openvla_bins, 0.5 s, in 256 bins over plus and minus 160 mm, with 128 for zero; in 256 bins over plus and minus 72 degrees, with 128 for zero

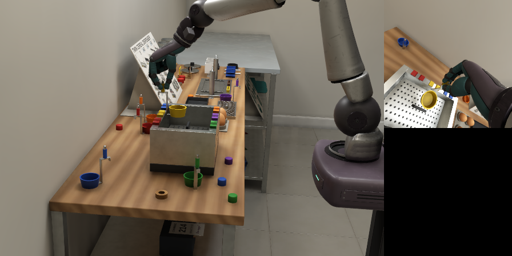R -85 -129 1487, 0 93 36, -100 -3 8, 2, tips 15 38 125, 23 54 125, 7 56 126, -10 43 56, -22 42 51. Base. Camera 593, 3 -94 -33

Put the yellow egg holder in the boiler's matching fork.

124 163 141 128 128 128 0 128 128 128 128 128 128 128 128 128 128 128 128 128 128 128 128 128 128
